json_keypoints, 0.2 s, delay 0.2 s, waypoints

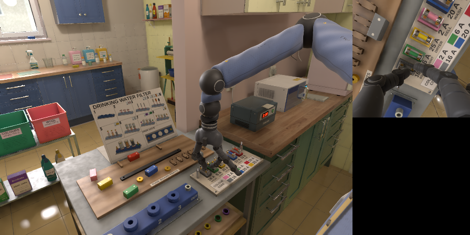R 623 -203 49, 1 0 -100, -90 -44 -1, 63, tips 0 -14 176, 15 15 178, -15 129 153. Base. Camera 107 310 596, 75 -52 -41, -59 -81 -4
{"arm": {"points": [622.2, -202.7, 168.7, 660.5, -184.6, 49.0, 586.2, -221.1, 48.3], "thumb": [0.0, -13.6, 175.5], "index": [15.2, 14.7, 177.7], "middle": [-15.2, 128.7, 153.1]}, "base": [0.0, 0.0, 0.000]}

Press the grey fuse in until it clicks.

{"arm": {"points": [620.6, -204.2, 153.2, 658.3, -184.9, 33.2, 582.6, -223.2, 33.2], "thumb": [0.0, -17.3, 178.1], "index": [15.2, 14.6, 177.8], "middle": [-15.2, 128.4, 153.4]}, "base": [-0.1, -0.1, -0.001]}
